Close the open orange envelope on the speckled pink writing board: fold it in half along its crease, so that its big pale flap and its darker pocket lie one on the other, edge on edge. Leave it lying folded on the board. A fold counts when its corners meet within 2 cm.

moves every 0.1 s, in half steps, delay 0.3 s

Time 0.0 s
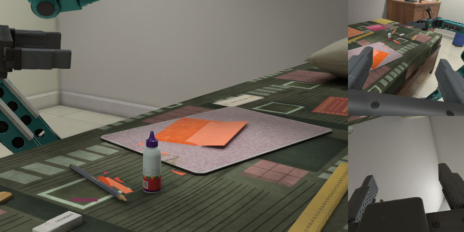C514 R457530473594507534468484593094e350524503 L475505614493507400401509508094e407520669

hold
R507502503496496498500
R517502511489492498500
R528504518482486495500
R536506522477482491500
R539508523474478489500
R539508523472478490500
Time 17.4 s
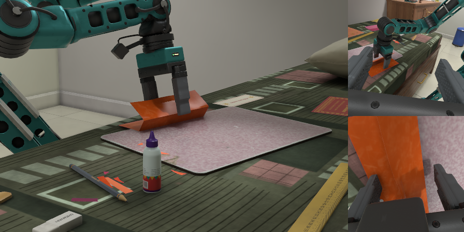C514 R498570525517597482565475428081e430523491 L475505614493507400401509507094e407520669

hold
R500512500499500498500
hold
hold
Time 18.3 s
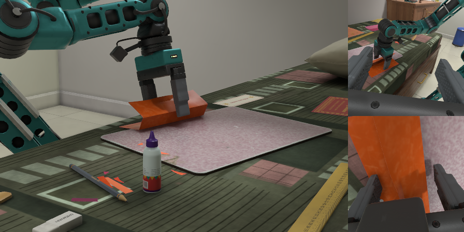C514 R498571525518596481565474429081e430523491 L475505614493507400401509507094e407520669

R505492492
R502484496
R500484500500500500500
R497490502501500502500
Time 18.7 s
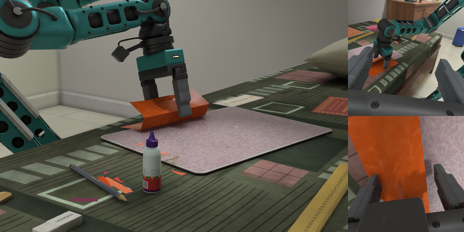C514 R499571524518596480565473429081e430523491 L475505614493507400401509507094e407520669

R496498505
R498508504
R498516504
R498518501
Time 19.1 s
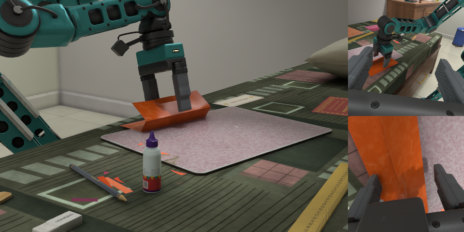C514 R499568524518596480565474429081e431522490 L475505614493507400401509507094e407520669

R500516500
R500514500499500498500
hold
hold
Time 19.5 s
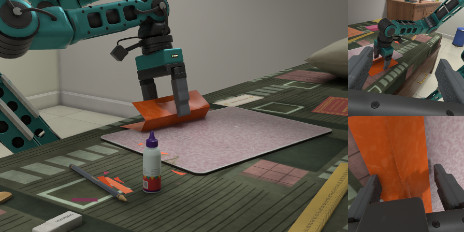C514 R499571524518596481565474429081e430523491 L475505614493507400401509507094e407520669

hold
R500512500496500498492
R498510504493502493500
R493510507488502489482
R494508506486500485500
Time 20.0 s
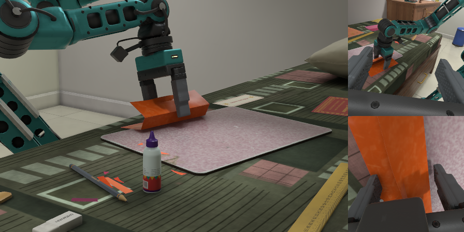C514 R499571525518596481565474429081e430523491 L475505614493507400401509507094e407520669

R496506505483500485490
R494508506487502487500
R495510503493502493496
R495514503500500500500
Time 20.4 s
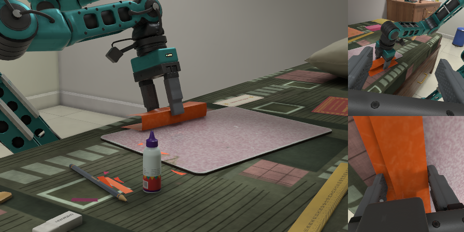C514 R497571527525593474563464432058e429524492 L475505614493507400401509507094e407520669

R497514502506500506500
hold
R497514502
hold
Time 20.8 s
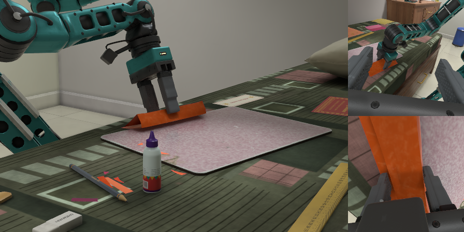C514 R496571527527592471562460432050e428525493 L475505614493507400401509507094e407520669

hold
R497516502506500506497
R495518503508500509500
R495516503506500506500
hold
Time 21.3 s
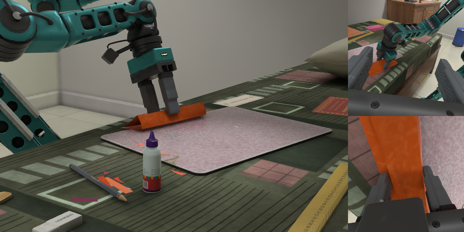C514 R496571527526593473562462432050e428525492 L475505614493507400401509507094e407520669

hold
hold
hold
R499508498495500496512
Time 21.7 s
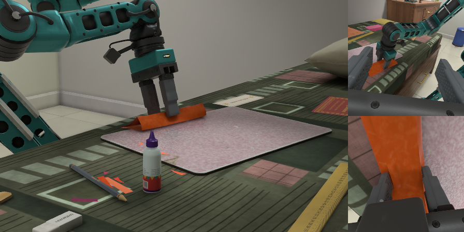C514 R496572527523594476564467430047e429525492 L475505614493507400401509507094e407520669

R502504496490500492524
R505502492495500496500
R504502495505500504524
R502496496509500511500
R501486497509500511517
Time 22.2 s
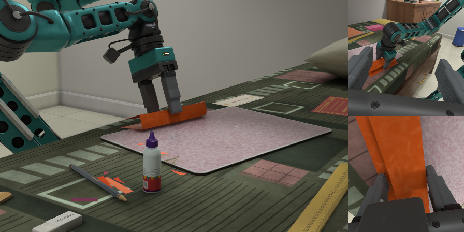C514 R497570526526592472562462432067e429524492 L475505614493507400401509507094e407520669

R502466496506502506500
R504452495503500501500
R510450489500496500500
R514456484498488504500
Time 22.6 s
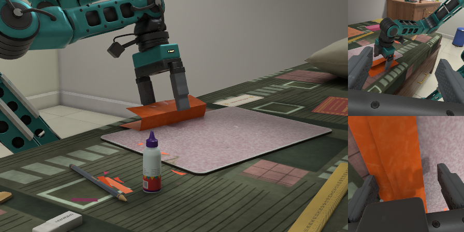C514 R498567525520596478564470429093e431523491 L475505614493507400401509507094e407520669

R511474491490452511500
R503494498481414519500
R500500500479400523500
R500500500479398523500
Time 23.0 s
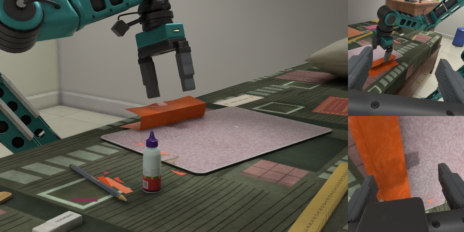C514 R500558523520596479577471443093e434519488 L475505614493507400401509507094e407520669

R500500500479396523500
R500502500479402523500
R503508498485426517500
R506514494490450511500
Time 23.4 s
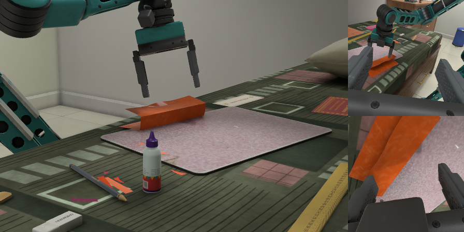C514 R500558523520596479597484519093e438511482 L475505614493507400401509507094e407520669

R505518492494462509500
R506518494493466507500
R504510495495480503500
R502504499498494501500
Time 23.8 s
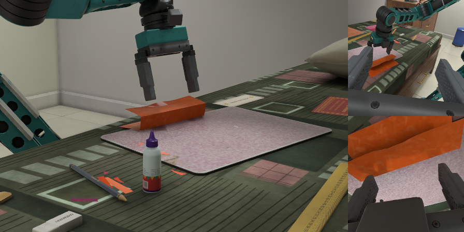C514 R501560522520596479580497560093e440508480 L475505614493507400401509507094e407520669

hold
hold
R495508503490500492500
R491516508482500483500
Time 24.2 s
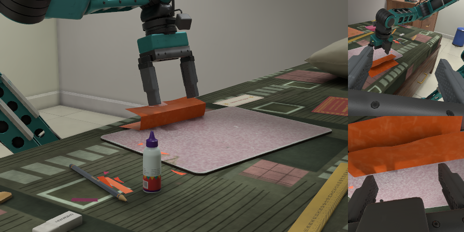C514 R501562522520596478574500568093e440507480 L475505614493507400401509507094e407520669

R490516511486500485500
R492514513493500493500
R492514510
R493512507
